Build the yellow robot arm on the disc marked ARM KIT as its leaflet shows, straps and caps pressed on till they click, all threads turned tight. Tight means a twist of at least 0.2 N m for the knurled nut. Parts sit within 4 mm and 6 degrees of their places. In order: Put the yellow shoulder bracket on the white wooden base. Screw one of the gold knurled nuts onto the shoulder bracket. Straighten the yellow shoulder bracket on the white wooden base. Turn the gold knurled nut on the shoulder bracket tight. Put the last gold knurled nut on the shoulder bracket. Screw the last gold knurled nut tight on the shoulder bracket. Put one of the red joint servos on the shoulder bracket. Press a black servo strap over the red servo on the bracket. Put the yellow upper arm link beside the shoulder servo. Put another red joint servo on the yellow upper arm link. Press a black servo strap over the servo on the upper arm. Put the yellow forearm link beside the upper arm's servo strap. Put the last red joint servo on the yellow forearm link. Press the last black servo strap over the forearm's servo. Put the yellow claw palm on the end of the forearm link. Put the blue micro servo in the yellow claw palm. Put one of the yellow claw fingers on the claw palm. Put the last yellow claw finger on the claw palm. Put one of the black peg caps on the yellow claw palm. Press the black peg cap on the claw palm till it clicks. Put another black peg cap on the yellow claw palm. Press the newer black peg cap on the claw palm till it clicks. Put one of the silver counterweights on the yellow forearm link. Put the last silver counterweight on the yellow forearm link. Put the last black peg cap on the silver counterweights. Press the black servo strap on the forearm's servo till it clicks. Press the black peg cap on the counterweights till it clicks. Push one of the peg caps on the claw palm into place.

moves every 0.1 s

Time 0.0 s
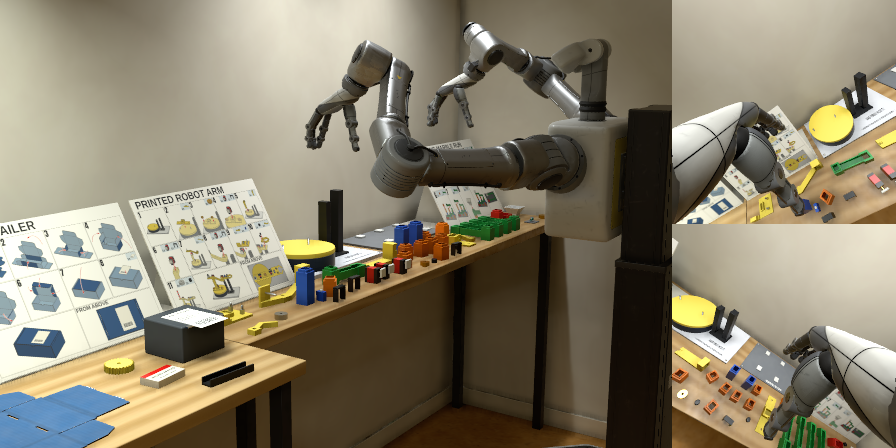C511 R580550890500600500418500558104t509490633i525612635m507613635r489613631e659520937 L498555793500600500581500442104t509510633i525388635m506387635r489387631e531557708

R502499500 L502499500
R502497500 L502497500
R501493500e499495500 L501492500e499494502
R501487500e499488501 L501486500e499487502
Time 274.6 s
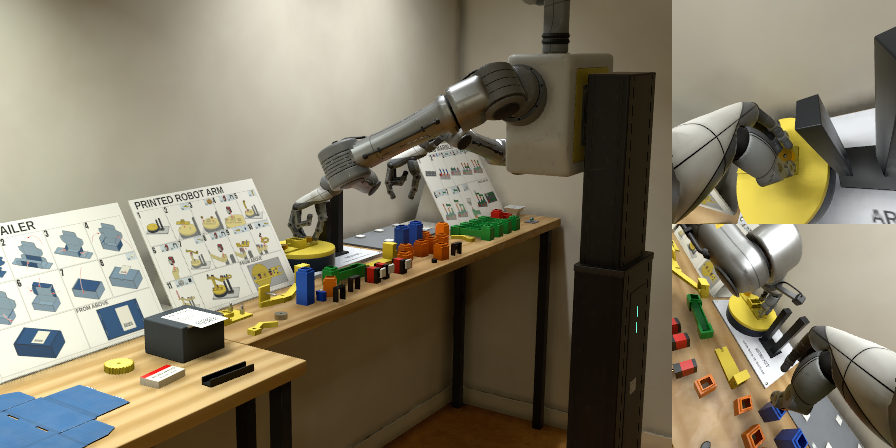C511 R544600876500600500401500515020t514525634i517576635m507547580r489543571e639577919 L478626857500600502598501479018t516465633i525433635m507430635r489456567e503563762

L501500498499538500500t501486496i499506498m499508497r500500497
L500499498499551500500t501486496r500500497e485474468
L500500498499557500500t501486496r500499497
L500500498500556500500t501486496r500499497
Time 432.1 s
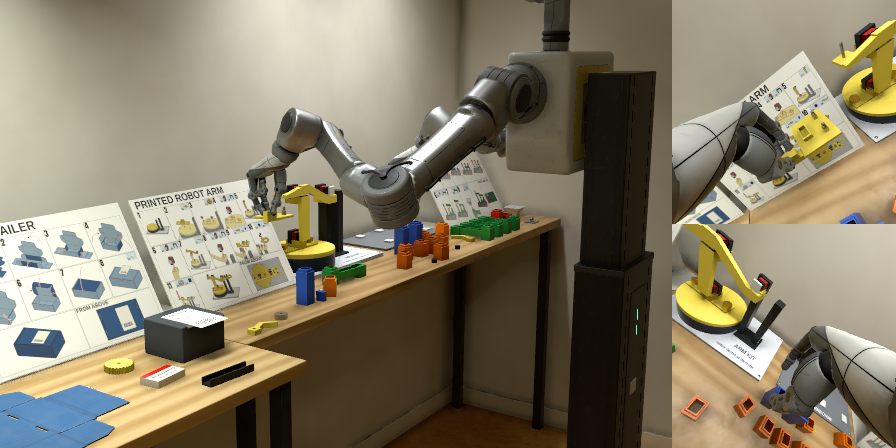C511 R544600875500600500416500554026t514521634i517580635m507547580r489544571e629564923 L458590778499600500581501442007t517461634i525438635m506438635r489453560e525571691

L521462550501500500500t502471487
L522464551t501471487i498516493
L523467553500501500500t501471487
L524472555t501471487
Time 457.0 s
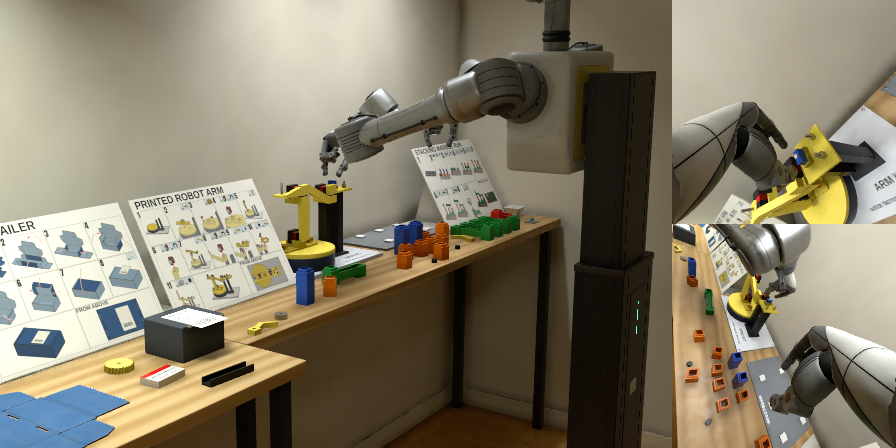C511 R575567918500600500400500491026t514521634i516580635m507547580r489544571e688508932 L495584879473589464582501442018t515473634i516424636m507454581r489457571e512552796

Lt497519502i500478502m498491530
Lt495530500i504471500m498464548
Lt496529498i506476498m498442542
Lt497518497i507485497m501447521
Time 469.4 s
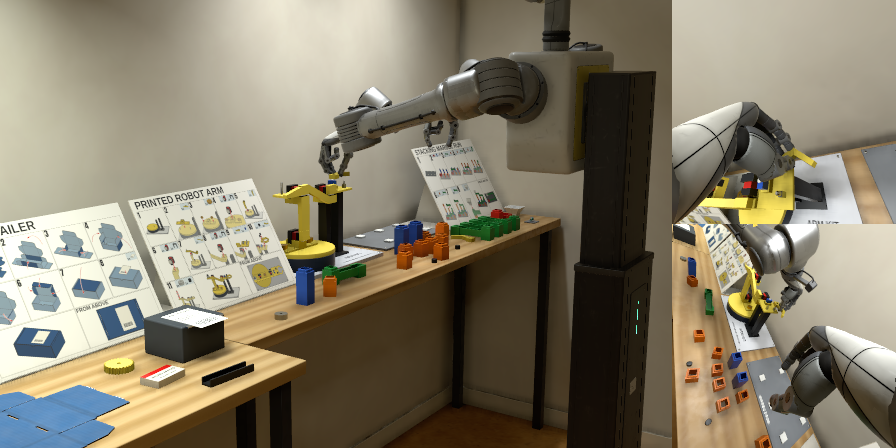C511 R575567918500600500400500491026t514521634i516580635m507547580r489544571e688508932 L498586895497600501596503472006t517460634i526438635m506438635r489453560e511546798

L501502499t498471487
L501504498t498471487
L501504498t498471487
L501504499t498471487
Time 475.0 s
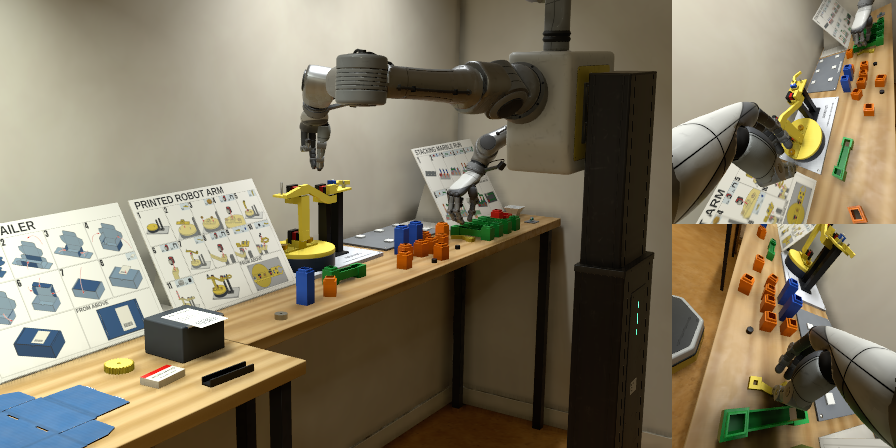C511 R599631939510599504410511458015t516535633i526567635m506566634r489544571e688531932 L486568800499600501516501401020t516468634i525432635m507431635r489456571e511512688

R503513501501499500500t500498501i500501501m500502501r500500501 L499498486500504499500
R502509501t499493502e495504501 L499498490500503499500
R501506499 L500498492
R500505499i500501500 L500499495499501500500
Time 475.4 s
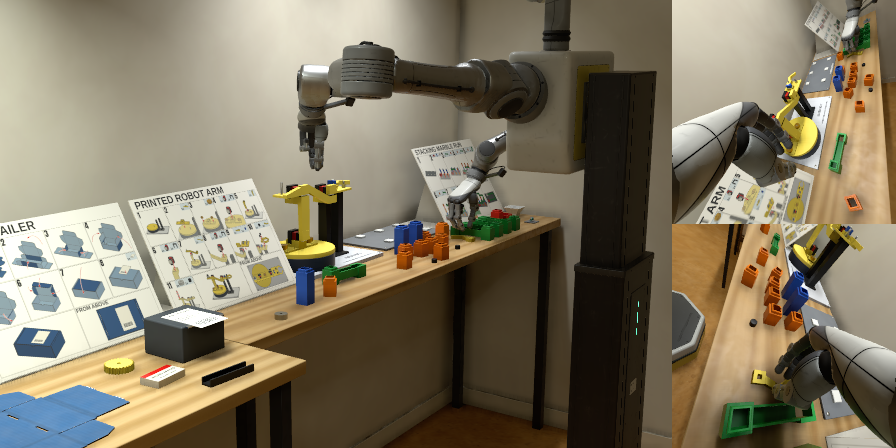C511 R600636940510599505410511457016t516534634i525567636m506567635r489544571e686534932 L486567795500600501512501401020t516468634i525432635m507431635r489456571e513508686

R501504499 L500499497
R501503500
R501502499
R501501499
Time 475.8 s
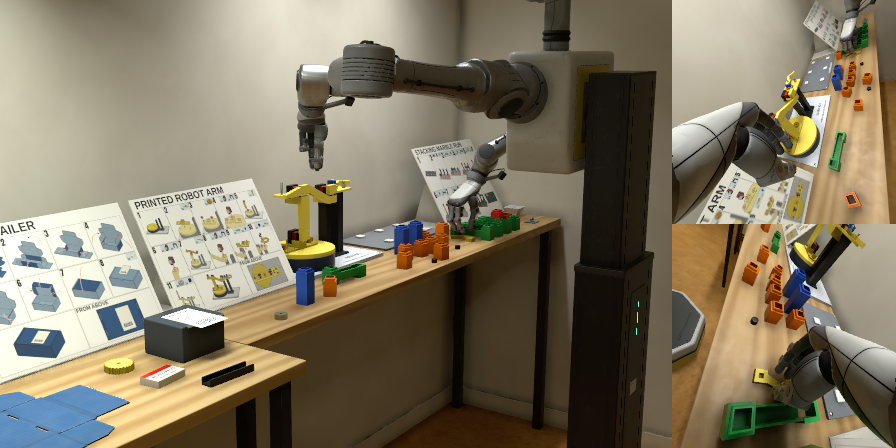C511 R600638940510599505410511457017t516534634i525567636m506568635r489544572e686535932 L485567795500600500511500401020t516468634i525432635m507431635r489456571e513508686

L501499498
hold
R500500499
hold
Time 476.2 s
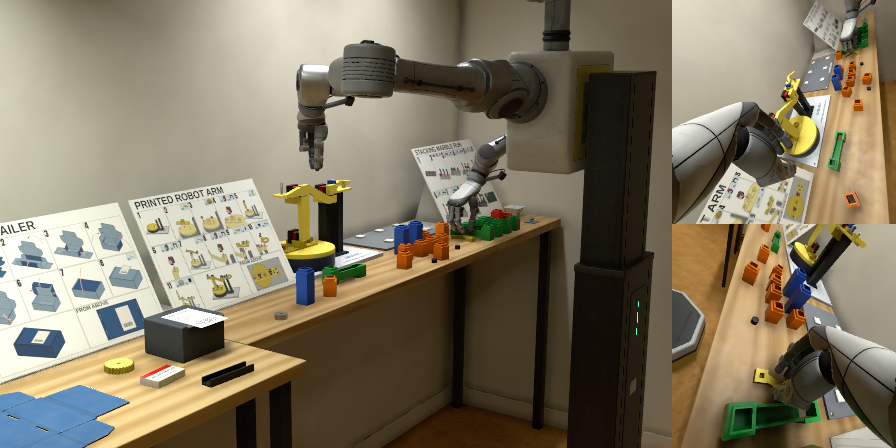C511 R600638940510599505410511457017t516534634i525567636m506568635r489544572e686535932 L485567794500600500511500401020t516468634i525432635m507431635r489456571e513508685

hold
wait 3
L501500500
hold
hold
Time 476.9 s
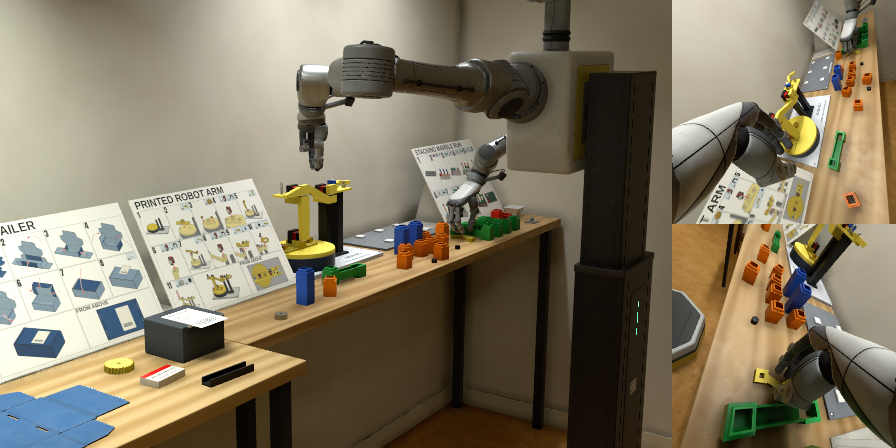C511 R600638940510599505410511457017t516534634i525567636m506568635r489544572e686535932 L485567794500600500511500401020t516468634i525432635m507431635r489456571e513508686

hold
R501504499
R502509498500501501500
R501510498
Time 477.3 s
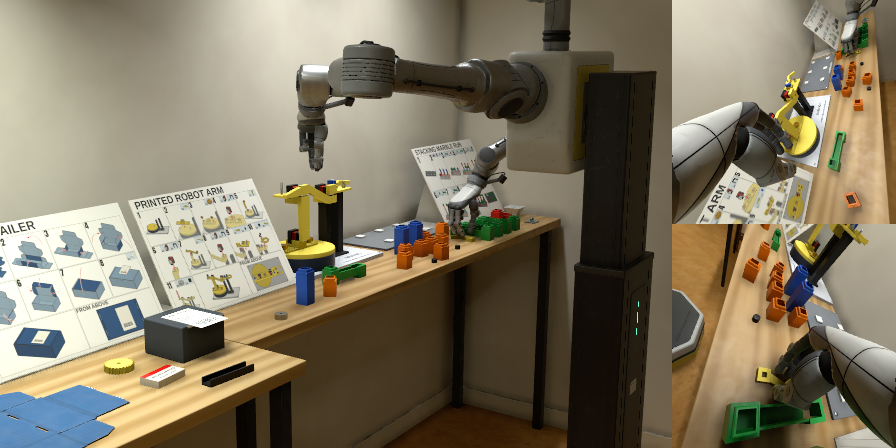C511 R600641940509599505410510458017t516534634i525567636m506568635r489544572e686537932 L485567794500600500511500401020t516468634i525432635m507431635r489456571e513508686

R501508498
R501505499
R500503499t500501500i500498500m500498500 L501499499
R500502499t501504500i500495500m500495500
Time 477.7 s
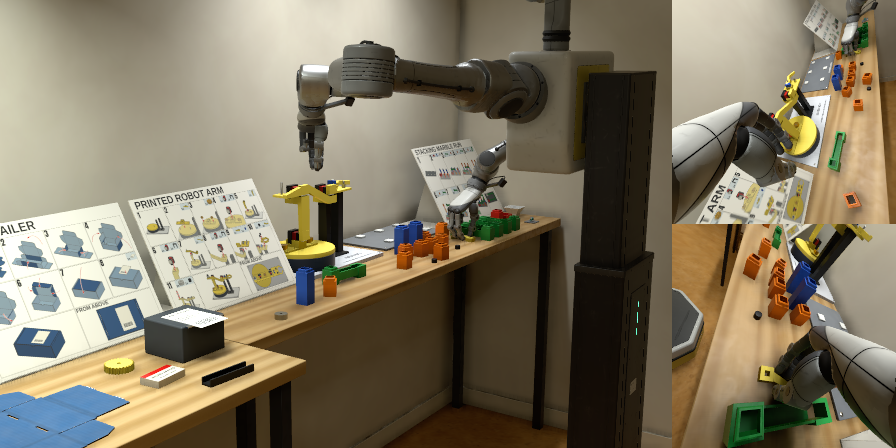C511 R600643939509599505410510458016t516534634i525566635m506567635r489544572e685539932 L485567794500600500511500401020t516468634i525432635m507431635r489456571e513508686

Ri500495500
Rt501504501i500494500m500495500
Rt500499500i500499500m500495500
Rt500505499i500497499m500498499
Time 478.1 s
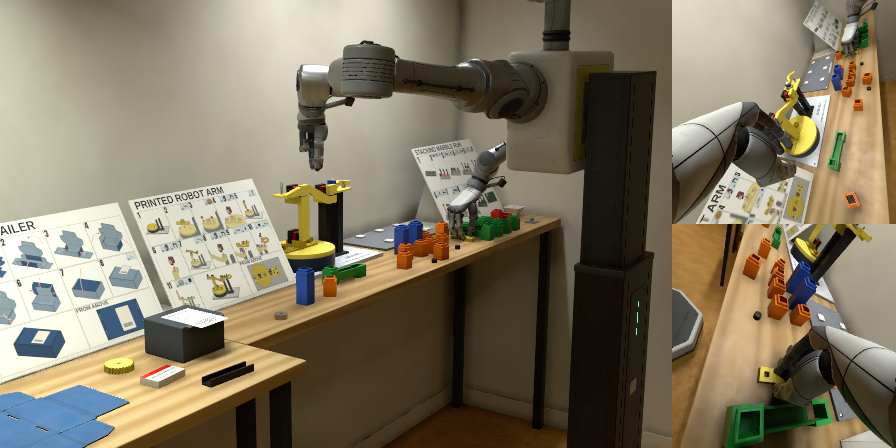C511 R600643939509599505410510458010t516535635i526562636m507561636r489544572e685539932 L485567794500600500511500401020t516468634i525432635m507431635r489456571e513508686

R502501500t502518493i498492496m500493496r500500497
Rt503530487i497486494m499489493
Rt504532486i497485494m499487493r500500497
Rt503530487i497484494r500500497
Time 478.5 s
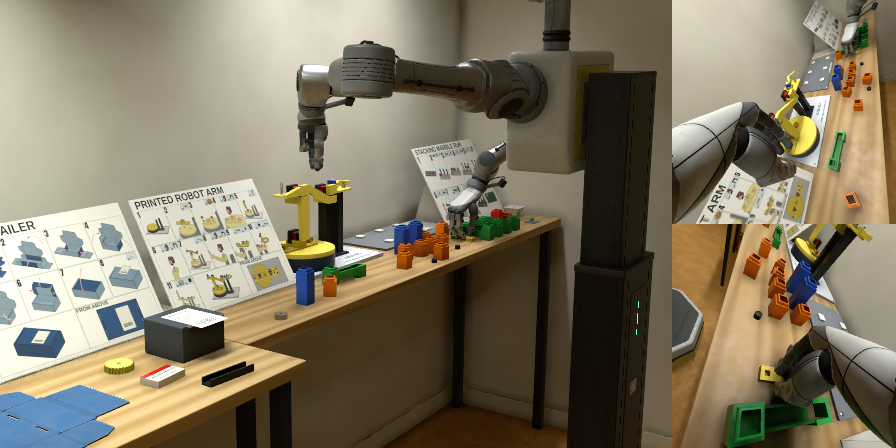C511 R600643940509599505410510458006t517539634i525561635m506561635r489544568e685539932 L485567794500600500511500401020t516468634i525432635m507431635r489456571e513508686

Rt503530487r500500497
R501499500t503530486m499487493r500500497
R501491500t503530486r500501497
R500481499500501500500t503530486r500501497
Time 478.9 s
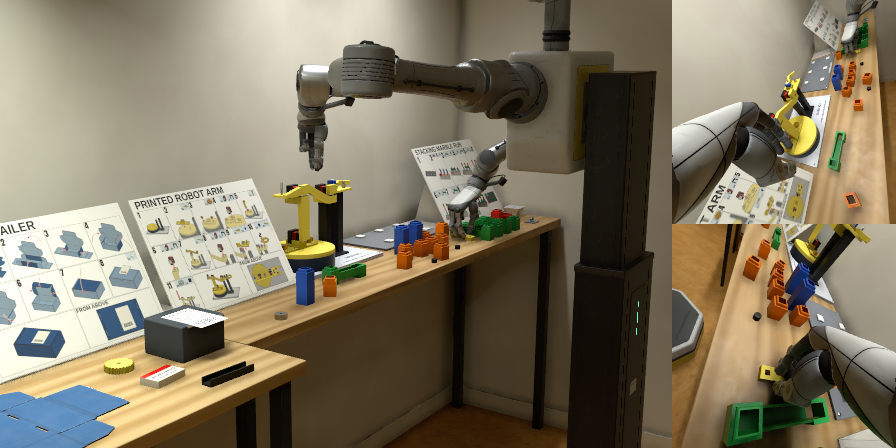C511 R600641940509599505410510458006t517539633i525562636m506561635r489544564e685538932 L485567795500600500511500401020t516468634i525432635m507431635r489456571e513508686

R493470495500504500500t503529487r500501497
R483463489499508500500t502528487i498482492r500501497
R469463481499514501500t502528487
R457466474500519501500t502529487r500501499
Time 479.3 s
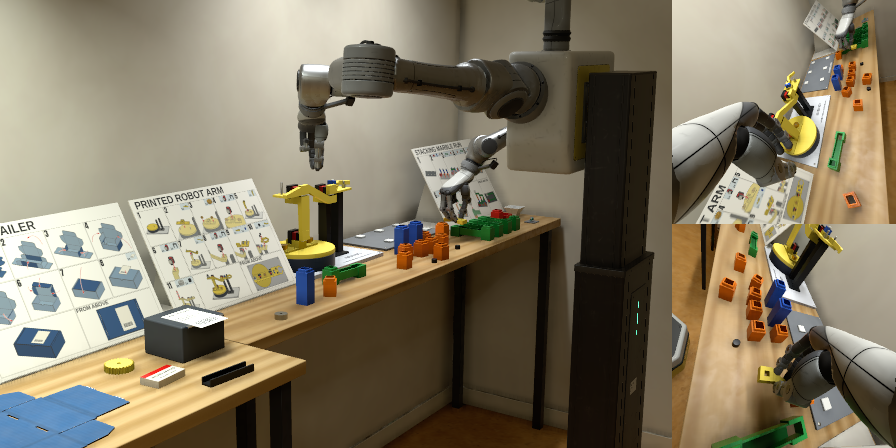C511 R590626934510600503404510473006t517539634i528561635m506561635r489546561e686532932 L486567794500600500511500401020t516468634i525432635m507431635r489456571e513508686

R450468470500522501500t502530487i495485494
R449469469500524501500t503530487
R449470469500524502500t503530487r500501500
R449470470500523502500t502529487i497483493
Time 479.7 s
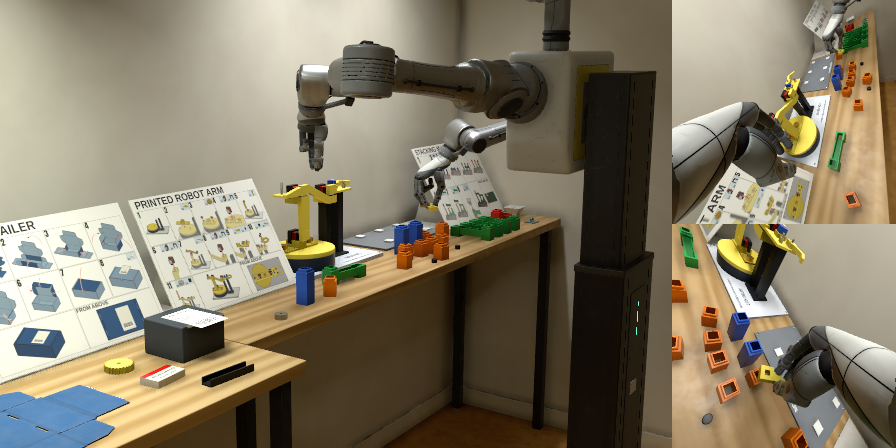C511 R568613921509600499401509507006t517539633i525562636m506561635r489547560e677542933 L485567794500600500511500401020t516468634i525432635m507431635r489456571e513508686

R450470470500523502500t502529487
R450469469501524501500t502529487
R449469469501524501500t502529487
R449470468501523501500t502529487
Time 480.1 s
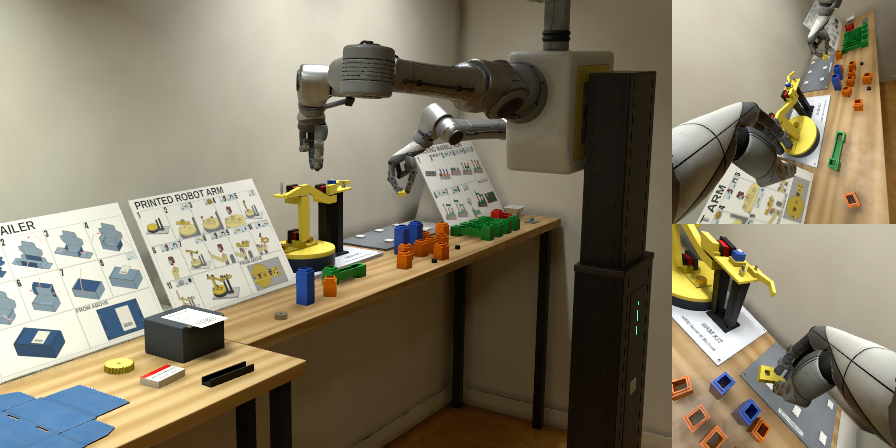C511 R545600908506600497409507541006t517539633i526562636m506561635r489547560e653554932 L485567794500600500511500401020t516468634i525432635m507431635r489456571e513508686

R450470469501523501500t502529487e423509485
R450470469501523501500t502529487e421502480
R451471470501522500500t502529487e422498474
R454472470501521500500t502529487e426494469
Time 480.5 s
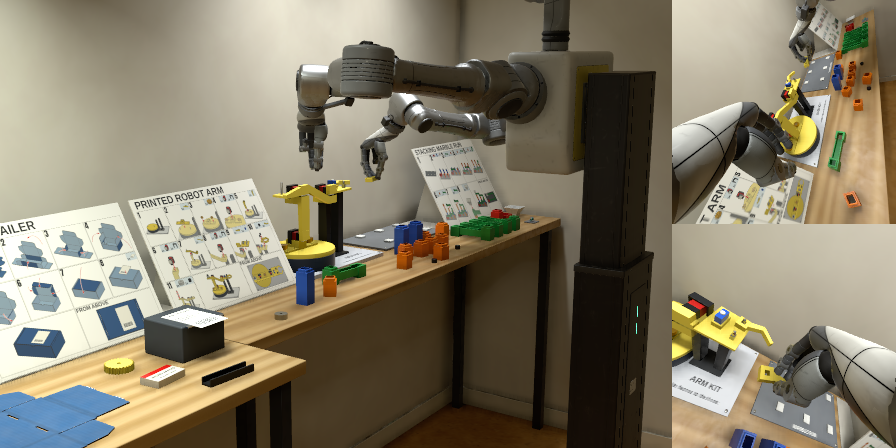C511 R523587896503600496428505570006t517539633i526562636m506561635r489547560e621556924 L485567794500600500511500401020t516468634i525432635m507431635r489456571e513508686

R460477473501519500500t502529487e437491469 L502499500
R466484478501516500500t502529487i496483492
R475494483501512500500t502529487
R483501488501509500500t501529487
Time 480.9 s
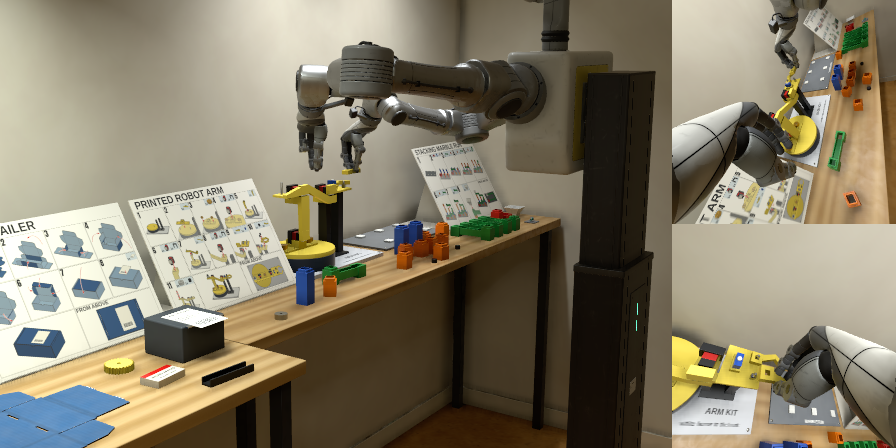C511 R509582887502600496446505584006t517539633i525562635m506561635r489547560e599553912 L485567794500600500511500401020t516468634i525432635m507431635r489456571e513508686

R491506494t501529487m500487494
R498509499t501529487
R502508500t501529487
R502505500500500501500t501529487
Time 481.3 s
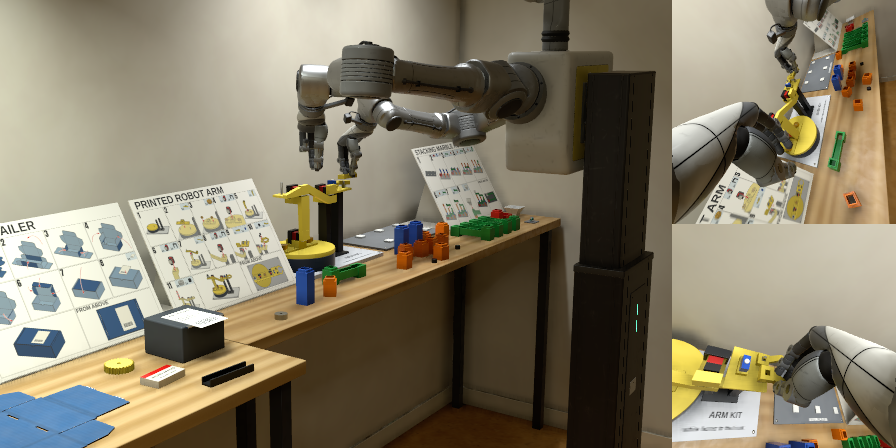C511 R507585886502600497448504585006t517539633i525562635m506561635r489547560e596555909 L485567794500600500511500401020t516468634i525432635m507431635r489456571e513508686

R501503500t501529487
Rt501529487
R502500500t501529487
Rt501529487
R502499501t501528487
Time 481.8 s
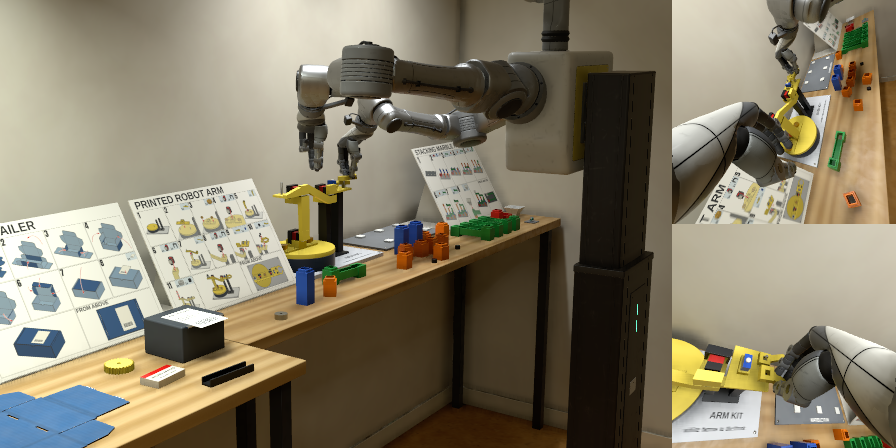C511 R507586886502600497448504585006t517539633i525562635m506561635r489547560e596556909 L485567794500600500511500401020t516468634i525432635m507431635r489456571e513508685

Rt501528487
Rt500528487
Rt500528487
Rt500528488
R502499501t500528488
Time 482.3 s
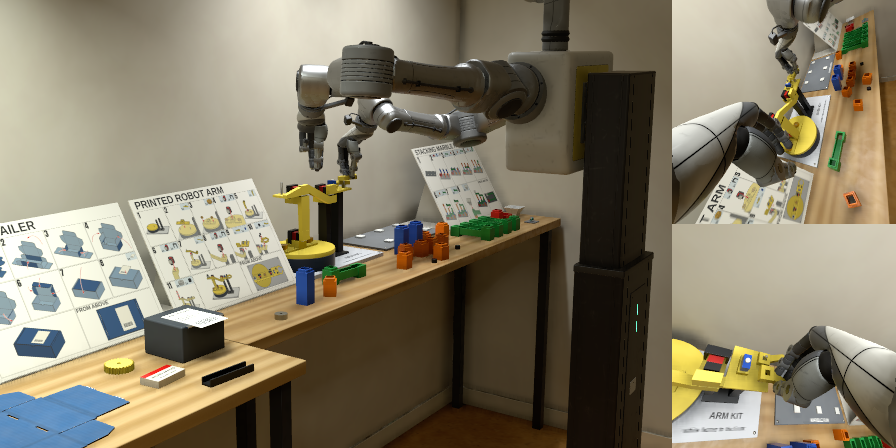C511 R507586886502600497448504585006t517539633i525562635m506561635r489547560e596556909 L485567794500600500511500401020t516468634i525432635m507431635r489456571e513508686

Rt500528488
Rt500528488
Rt500528487
Rt500528487
R502499500501500501500t500528487i497483493
R503498500502500503500t500528488
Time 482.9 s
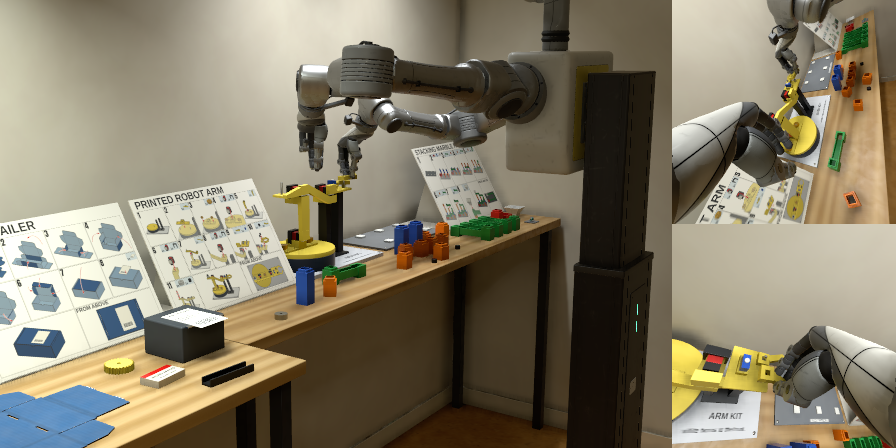C511 R507586887501600497448503585006t517539633i525562635m506561635r489547560e597556909 L485567794500600500511500401020t516468634i525432635m507431635r489456571e513508686

R504500500t500528488
R503502500t499528488
R502504500t499528488
R502504500t499528488
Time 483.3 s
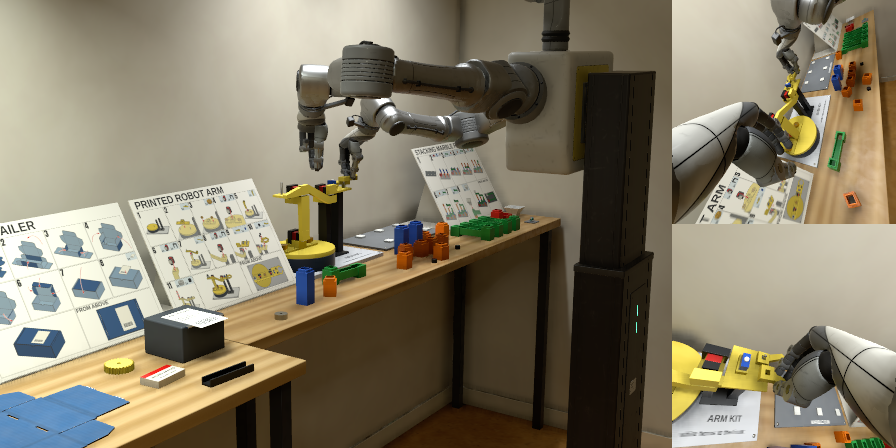C511 R508587887499600498448501585006t517539633i524562635m506561635r489547560e598557909 L485567794500600500511500401020t516468634i525432635m507431635r489456571e513508686

R502504500t499528488
R502504500t499528488
R501504500t499528488
R501504500t499528488
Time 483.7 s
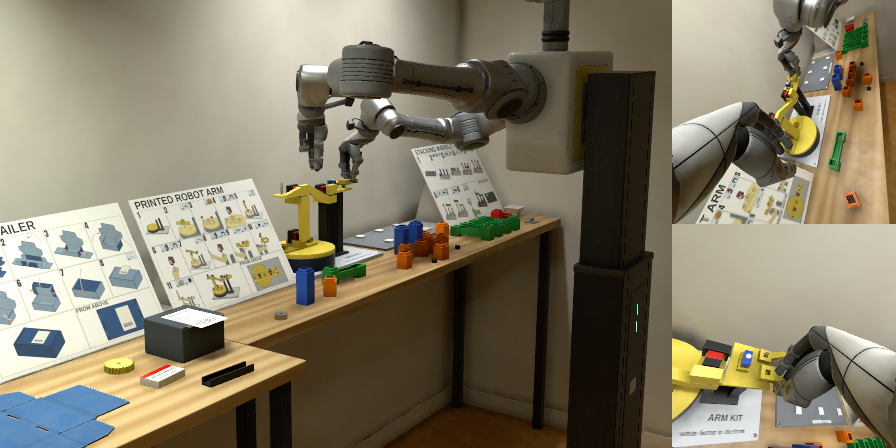C511 R508589887499600498448501585006t517539633i524562635m506561635r489547560e598558909 L485567794500600500511500401020t516468634i525432635m507431635r489456571e513508686

R502504501t499528488
R502504501t499528488
R502504501t498528488
R502504501t498528488
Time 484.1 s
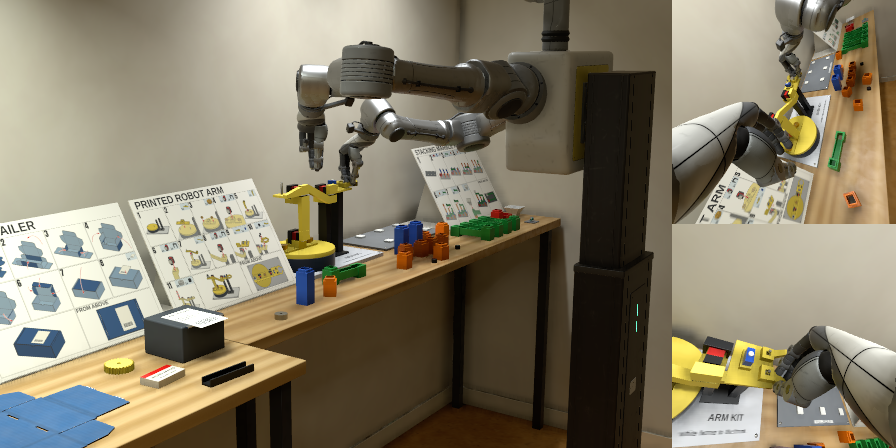C511 R508591887499600498448501585006t517539633i524562635m506561635r489547560e599559909 L485567794500600500511500401020t516468634i525432635m507431635r489456571e513508686

R502502501t498528488
Rt498528488
Rt498528488
Rt498528488
Rt498528488
Rt498515495i499491497m500493497
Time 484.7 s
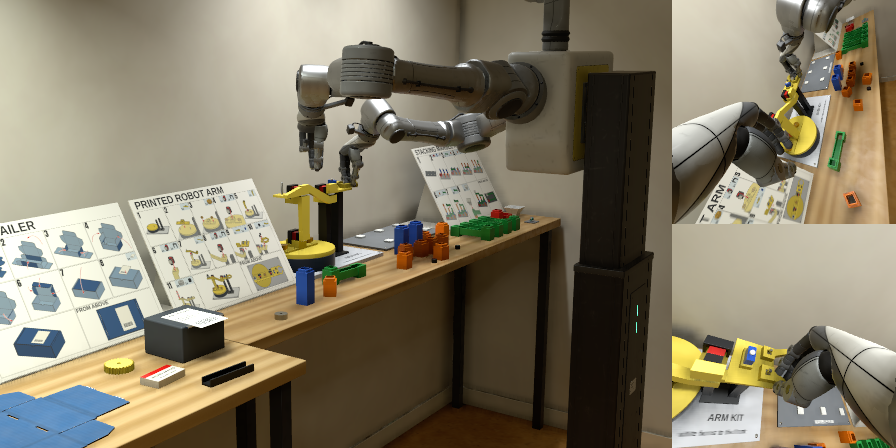C511 R508592887499600498448501585006t517539633i524562635m506561635r489547560e599559909 L485567794500600500511500401020t516468634i525432635m507431635r489456571e513508686

Rt500501500i500499500m500499500
Rt500499500i500501500m500501500
hold
Rt500500499i500501499m500501499
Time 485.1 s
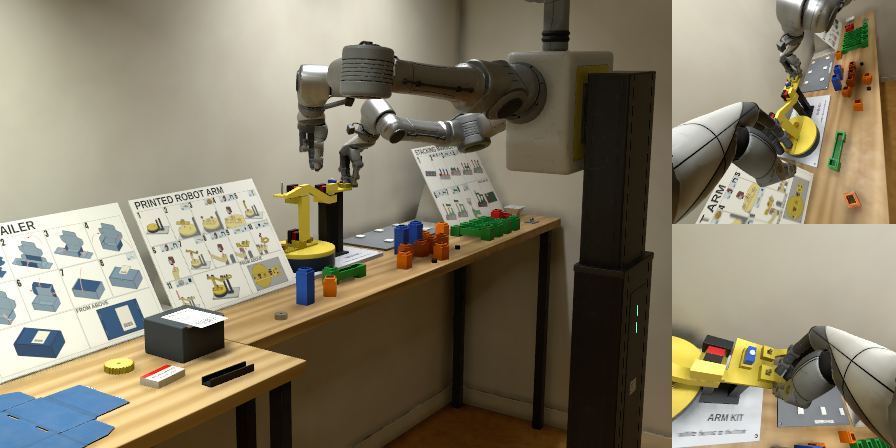C511 R508592887499600498448501585010t516537634i525563636m506563635r489547560e599559909 L485567794500600500511500401020t516468634i525432635m507431635r489456571e513508686

Ri500501500
Rt499496500i499505500m500505500
Rt499495500i500505500m500505500r500498505
Rt499496501i501503500
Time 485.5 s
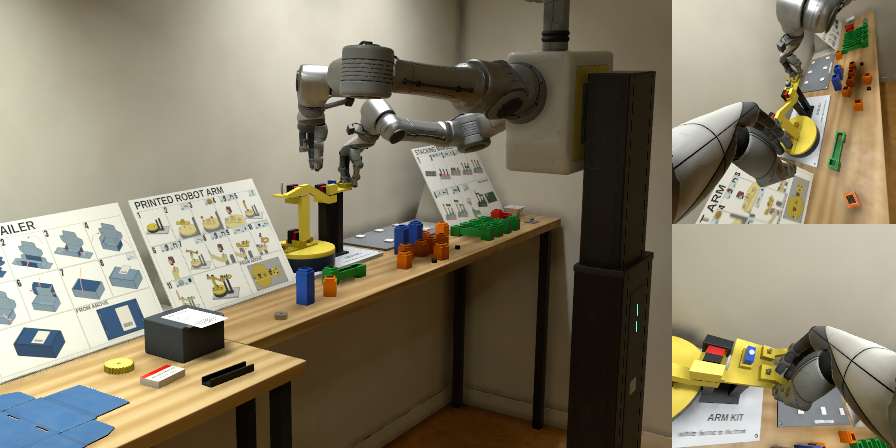C511 R508592887499600498448501585018t516533633i524568635m506567635r489546562e599559909 L485567794500600500511500401020t516468634i525432635m507431635r489456571e513508686

Rt500499501r500499506
R501495500r500499506
R501488500e497492502
R502485500r500499503e497490503
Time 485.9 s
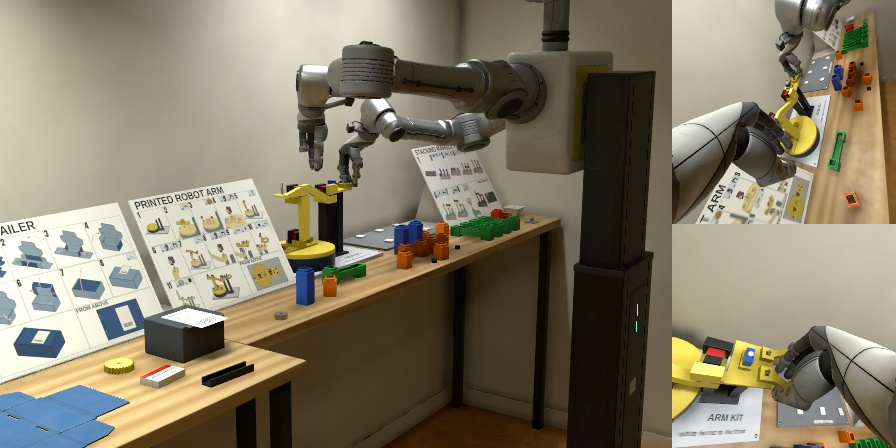C511 R508590887499600498448501585020t516532634i525568635m506568635r489544570e599558909 L485567794500600500511500401020t516468634i525432635m507431635r489456571e513508686

R502487500
R502491500
R501494500
hold
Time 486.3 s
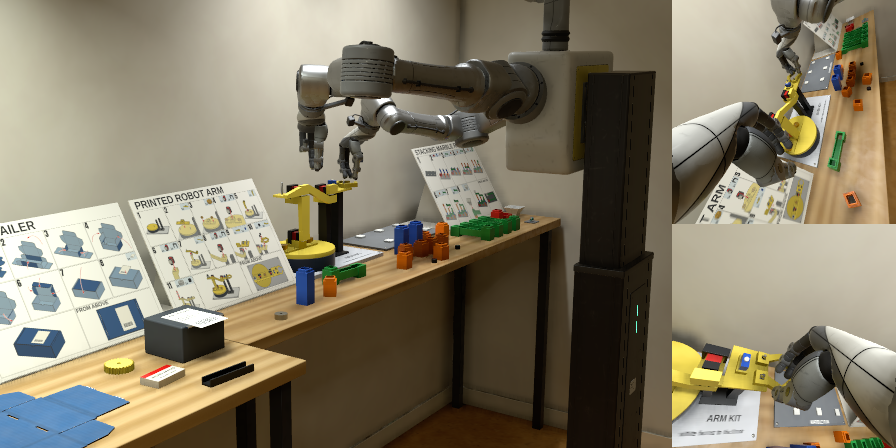C511 R508586887499600498448501585020t516532634i525568635m506568635r489544571e598556910 L485567794500600500511500401020t516468634i525432635m507431635r489456571e513508686

hold
hold
Rt500499500i500502500
Rt498490502i499513503m500493496
Rt496475502i498528503m499480475
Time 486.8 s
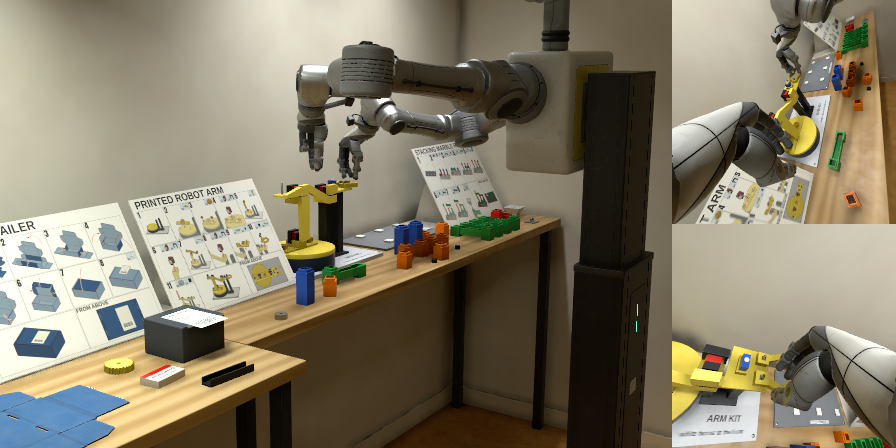C511 R508586887499600498448501585028t514526636i525578638m506563631r489544571e598556910 L485567794500600500511500401020t516468634i525432635m507431635r489456571e513508686

Rt494466500i494534500m500481459
Rt495469497i494528496m500491458
Ri493515496m501498476
Ri496506498m501498491
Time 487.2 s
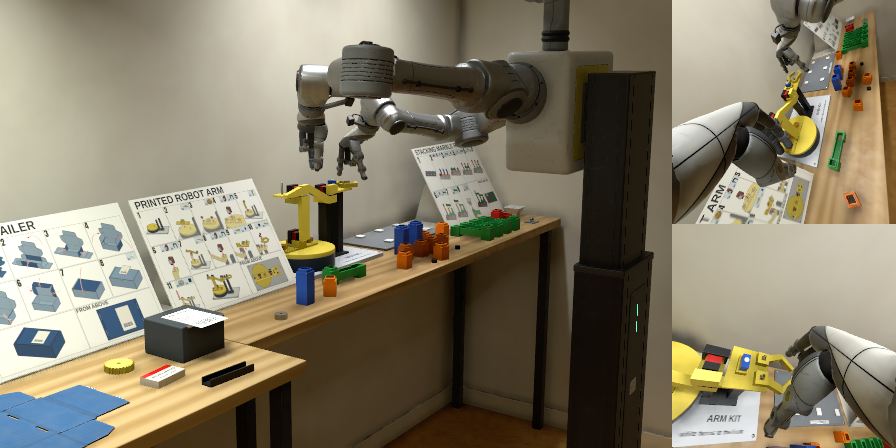C511 R508586887499600498448501585072t509491633i517611635m506547584r489544571e598556910 L485567794500600500511500401020t516468634i525432635m507431635r489456571e513508686

Rm501500495
hold
R504497503t501505501i500497501
R509493508501499500500t501509501i500493501
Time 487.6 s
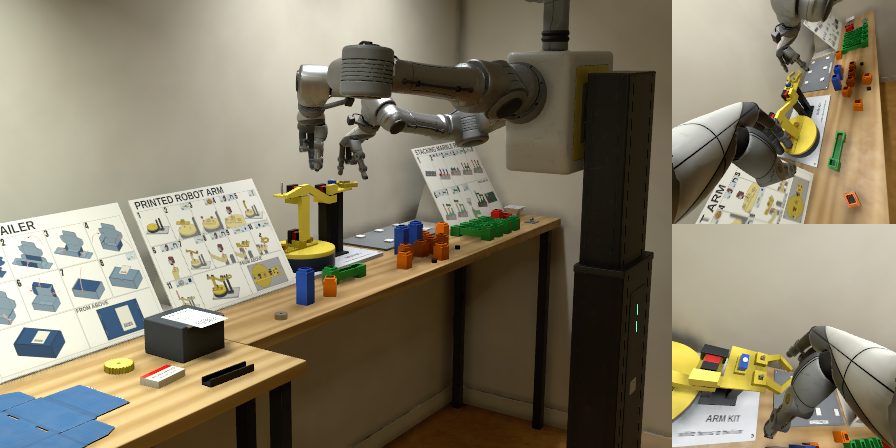C511 R509585888499600499447501585069t509493634i516610635m507547580r489544571e598556910 L485567794500600500511500401020t516468634i525432635m507431635r489456571e513508686

R516492516501498499500t502511501i500490501
R525495525502498498500t502510500i500490500
R533501534502497497500t502509500i500491500
R538508540502496496500t502509500i500491500e539497526
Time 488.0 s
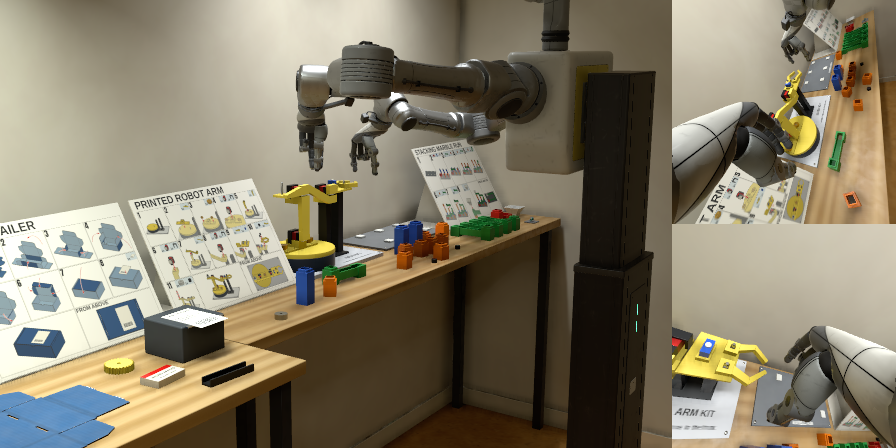C511 R520585900502600502444500583049t511507634i516596636m507547580r489544571e608555917 L485567794500600500511500401020t516468634i525432635m507431635r489456571e513508686

R541513544503496495500t502510500i500490500e544495526
R542514545503497495500t502510500i500490500e547496523
R543514545503497495500t502509500i500490500e548496520
R543515545504496495500t501508500i500489500e549494518
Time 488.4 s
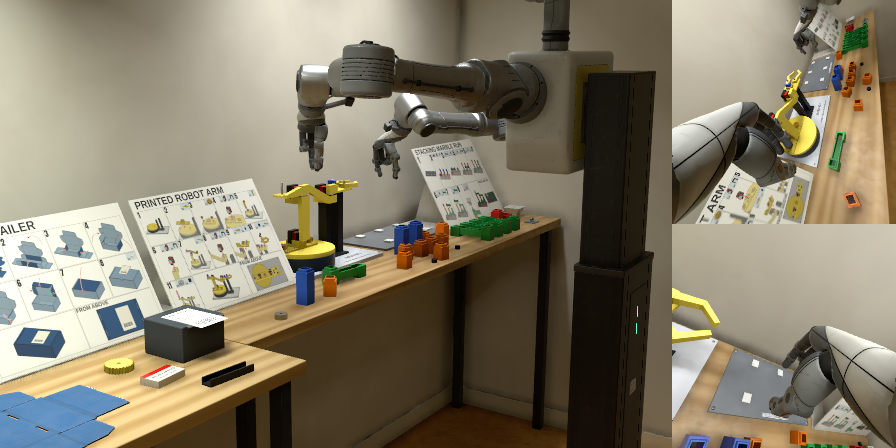C511 R538591919510599507439500580030t513519634i516583636m507547580r489544571e629553928 L485567794500600500511500401020t516468634i525432635m507431635r489456571e513508685

R543515544504496496500t501508500i500489500e549492515
R543514544503496496500t501507500i500494500
R543514545503496496500t501508500i500494500
R542515545504497496500t500502499i500493499
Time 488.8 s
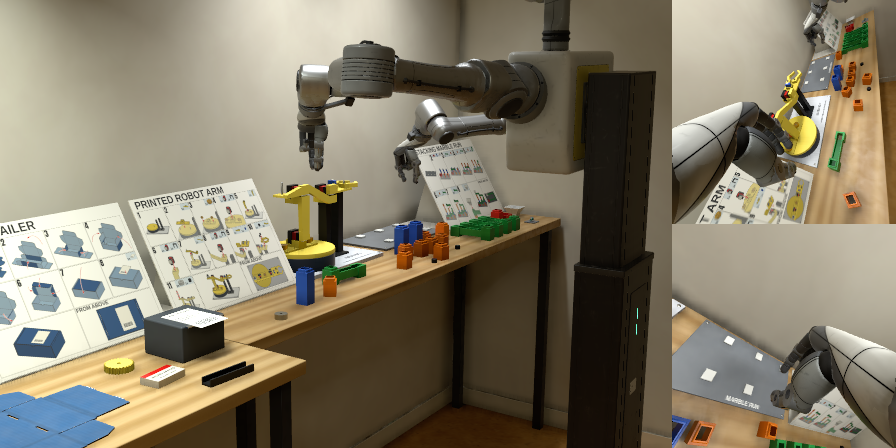C511 R557598939515598513435500576016t515528634i516573636m507547580r489544571e651549933 L486567794500600500511500401020t516468634i525432635m507431635r489456571e513508685

R542515545504497496500t501512497i502482496m500500497r500500498e542485505
R543515544504496496500t500501500i500499500m499500500r500500501
R543514544504496496500t500504499i500498499m499500500r500500501
R543514544504496496500t500497501i499508501m500500502
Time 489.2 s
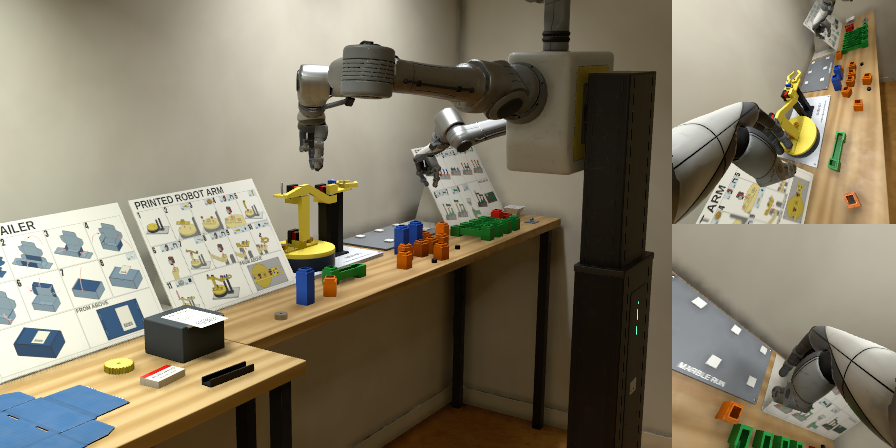C511 R575604958521596520430500572007t516533633i517565634m506547580r489544571e670543934 L486567794500600500511500401020t516468634i525432635m507431635r489456571e513508686

R542514544504496497500i499505501
R543515544504497497500
R543515544504497497500t500499501e525488496
R542514544504496497500e522487496
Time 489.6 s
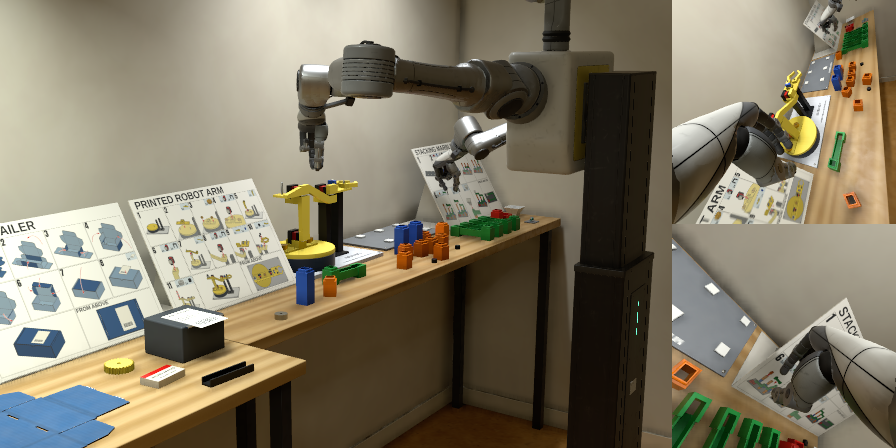C511 R594611978524593526426500568012t515530634i516570635m507547581r489544571e683537933 L486567795500600500511500401020t516468634i525432635m507431635r489456571e513508686

R542514543505496497500e518492496
R543515543505496497500e515496496
R543515543505496497500
R542514543505496497500
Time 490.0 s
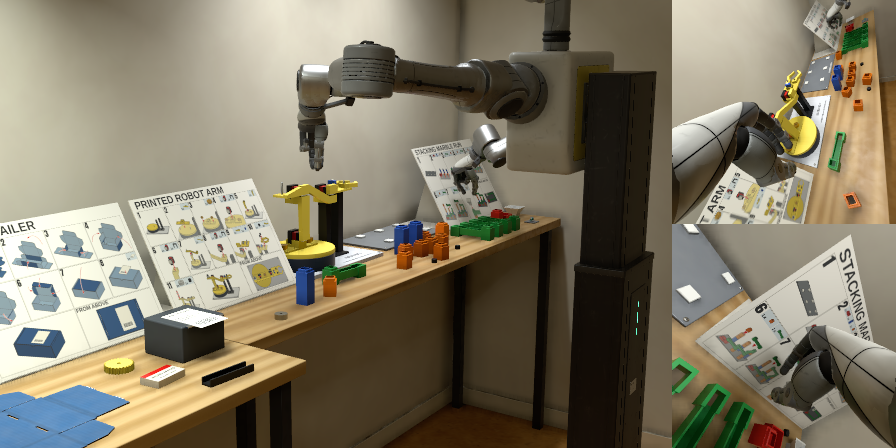C511 R612618998528590534422500563012t515530634i516570635m507547581r489544571e690534931 L486567795500600500511500401020t516468634i525432635m507431635r489456571e513508686

R542515543505496497500
R542515543505497497500
R541515542505497497500
R538514539505496497500
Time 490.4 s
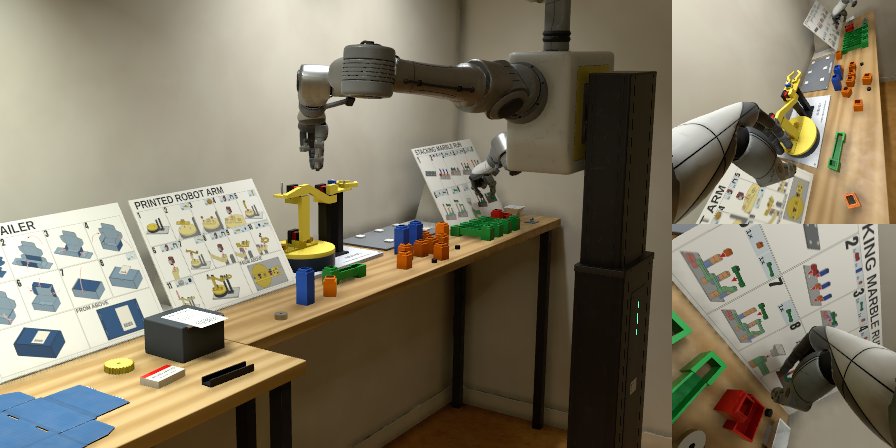C511 R630624999530586541419500559012t515530634i516570635m507547581r489544571e693537929 L486567795500600500511500401020t516468634i525432635m507431635r489456571e513508686

R534513534504497498500
R528512529503498499500
R521510522503498499500
R514509514503498499500
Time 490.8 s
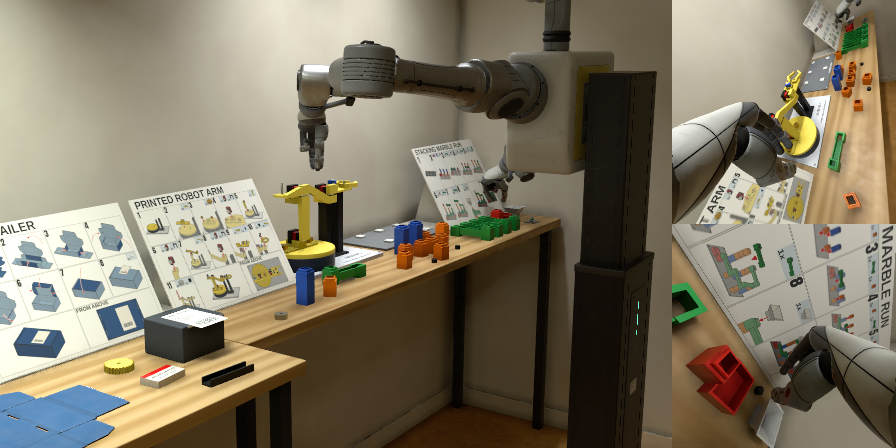C511 R642630999530584546417500555012t515530634i516570635m507547581r489544571e690544929 L486567795500600500511500401020t516468634i525432635m507431635r489456571e513508686

R509509508
R504509503
R500507499
R500505498
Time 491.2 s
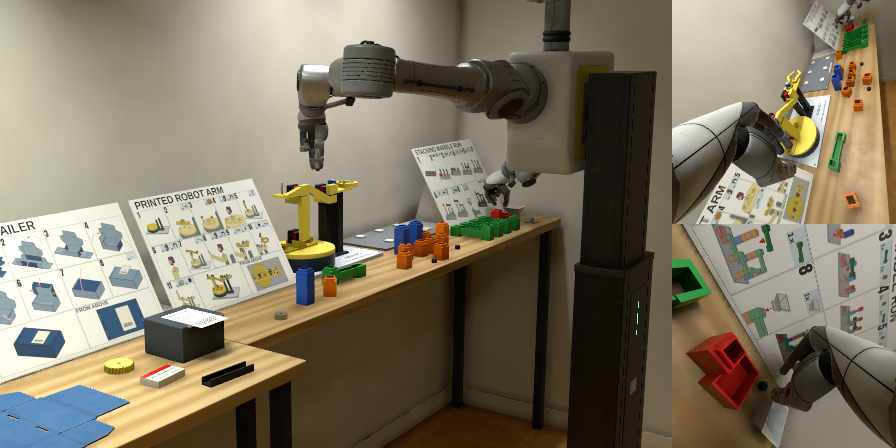C511 R643634999530583546417500555012t515530634i516570635m507547581r489544571e688549928 L486567795500600500511500401020t516468634i525432635m507431635r489456571e513508686

R500502499
R500501499
hold
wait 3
R500499498
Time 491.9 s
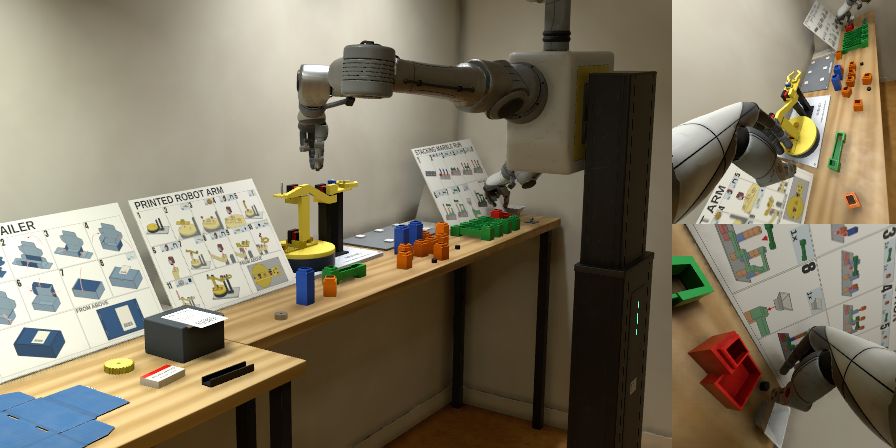C511 R643635999530583547417500555012t515530634i516570635m507547581r489544571e688550928 L486567795500600500511500401020t516468634i525432635m507431635r489456571e513508686

R499498497
hold
hold
hold
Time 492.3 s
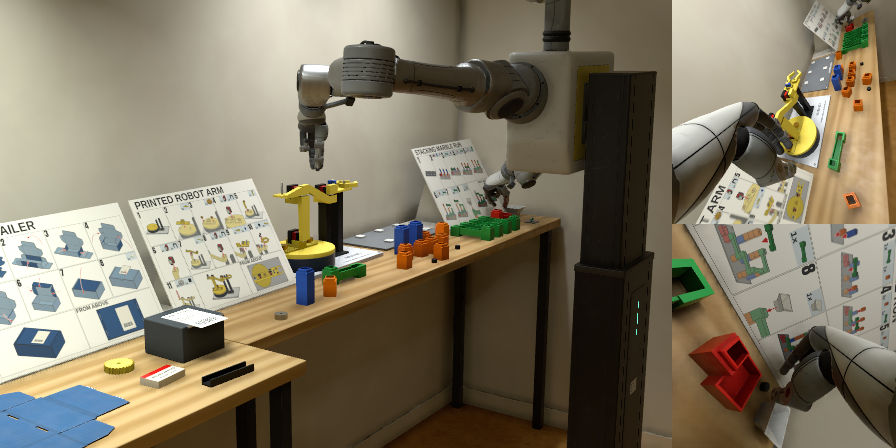C511 R643634999530583547417500555012t515530634i516570635m507547581r489544571e688550928 L486567795500600500511500401020t516468634i525432635m507431635r489456571e513508686

R502505501500500499500
R504512504
R504514506
R504514505
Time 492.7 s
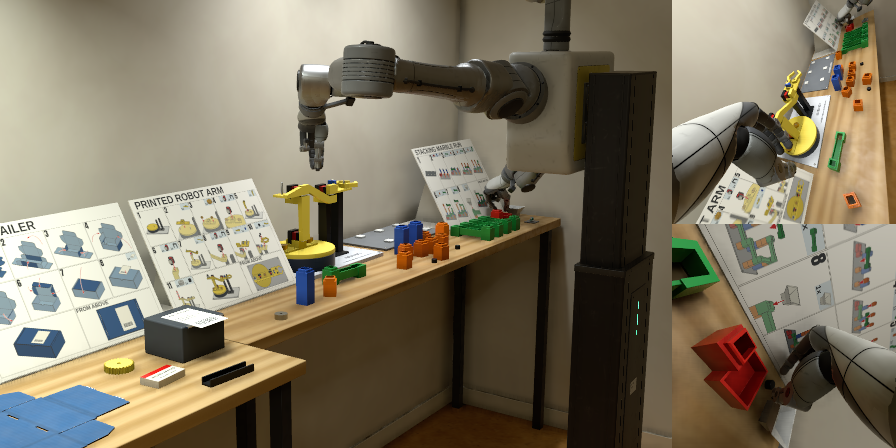C511 R644639999531583546417500555012t515530634i516570635m507547581r489544571e684554928 L486567795500600500511500401020t516468634i525432635m507431635r489456571e513508686

R504510504
R504507502
R502504501
R502502500t500503500i500498500
